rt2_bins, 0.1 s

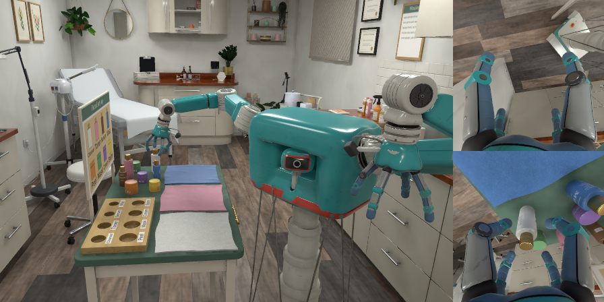R 205 -731 937, 13 -23 -97, 96 -22 18, 72, tips 0 -43 123, 43 0 123, 0 43 123, -43 0 123. L 373 443 1136, 0 -1 -100, 0 -100 1, 126, tips 0 73 123, 73 0 123, 0 -73 123, -73 0 123. Base. Camera 1033 704 1426, -64 -72 -29, -75 66 2

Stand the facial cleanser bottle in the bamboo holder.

0 128 126 119 128 128 128 110 128 128 128 128 128 128 128 128 128 128 128 128 128 128 128 128 128 128 0 128 128 128 128 128 128 128 128 128 128 128 128 128 128 128
